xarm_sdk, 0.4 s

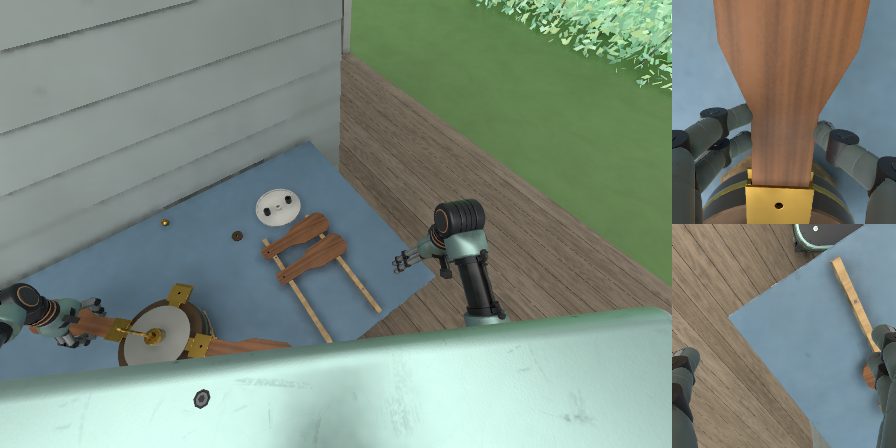R 358 -270 247, 0 0 -100, 0 100 0, 126, tips 0 -75 146, 12 74 147, -12 74 147. L 314 654 137, 1 5 -100, 96 -27 -1, 43, tips 0 30 145, 12 -30 146, -12 -30 146. Base. Camera 119 -5 917, 50 -5 -87, -10 -99 0
right.set_servo_cartesian([358.0, -269.6, 246.6, -180.0, -0.1, -180.0])
right.set_gripper_position(850)
right.move_thumb(0.0, -74.9, 145.6)
right.move_index(11.5, 73.7, 146.7)
right.move_middle(-11.5, 73.7, 146.7)
left.set_servo_cartesian([314.3, 654.2, 137.3, -179.6, -2.8, 74.5])
left.set_gripper_position(291)
left.move_thumb(0.0, 30.3, 144.9)
left.move_index(11.5, -30.1, 146.2)
left.move_middle(-11.5, -30.0, 146.0)
base.move(0.0, 0.0, 0.0)

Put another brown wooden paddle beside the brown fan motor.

right.set_servo_cartesian([357.9, -269.7, 246.6, -180.1, -0.1, -180.0])
right.move_index(11.5, 73.6, 146.8)
right.move_middle(-11.5, 73.6, 146.8)
left.set_servo_cartesian([314.2, 654.1, 137.6, -179.6, -2.9, 74.5])
left.set_gripper_position(371)
left.move_thumb(0.0, 37.7, 145.1)
left.move_index(11.5, -37.1, 146.4)
left.move_middle(-11.5, -37.5, 146.2)
base.move(-0.1, -0.3, 0.0)
